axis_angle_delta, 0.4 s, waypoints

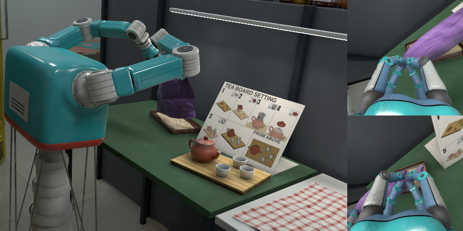R 591 -55 257, 67 -5 -74, -74 -13 -66, 7, tips 0 -10 121, 9 0 120, 0 11 120, -8 0 119. L 585 120 269, 66 -5 -75, 8 -99 14, 3, tips 0 8 121, 7 0 120, 0 -9 121, -10 0 120. Base. Camera -584 -1384 628, 62 73 -30, 78 -62 9

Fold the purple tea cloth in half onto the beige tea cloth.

right position: 3.7 -1.0 -0.9; rotation: 0.28 -0.41 -0.87 14.0; gripper: 0.0; thumb: 0.0 1.1 -0.6; index: -1.6 0.0 -1.0; middle: 0.0 -1.5 -0.8; ring: 1.3 0.0 -0.8
left position: 7.8 -1.2 -0.5; rotation: 0.30 -0.41 -0.86 14.5; gripper: 0.0; thumb: 0.0 -1.1 -0.7; index: -1.5 0.0 -1.0; middle: 0.0 1.7 -1.1; ring: 1.5 0.0 -0.9
base: 0.0 0.0 -0.1
